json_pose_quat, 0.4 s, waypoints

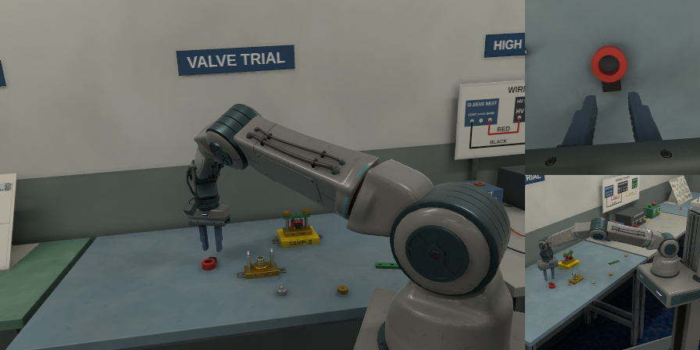R 655 -332 49, 0 -1 -100, 99 14 0, 32. Base. Camera 74 470 489, 44 -87 -24, -90 -44 -6
{"arm": {"position": [0.655, -0.332, 0.049], "rotation": [0.004, 0.654, 0.756, -0.005], "gripper": 0.032}, "base": [0.000, 0.000, 0.000]}

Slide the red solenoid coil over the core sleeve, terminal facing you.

{"arm": {"position": [0.653, -0.326, 0.015], "rotation": [0.003, 0.649, 0.761, -0.001], "gripper": 0.037}}
